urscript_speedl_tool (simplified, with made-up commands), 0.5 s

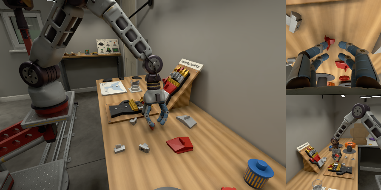R 59 370 505, 8 97 -25, 96 0 29, 27, tips 19 -21 146, 18 22 146, -18 21 147, -18 -22 146. Base. Camera 409, 0 43 91, 100 0 0

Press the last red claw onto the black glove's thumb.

speedl(in_tool([0.003, -0.028, 0.009, 0.00, 0.00, 0.00]), a=5)
rq_move(200)
set_thumb([0.000, 0.000, 0.000])
set_index([0.000, 0.000, 0.000])
set_middle([0.000, 0.000, 0.000])
set_ring([0.000, 0.000, 0.000])
set_base([0.000, 0.000, 0.000])
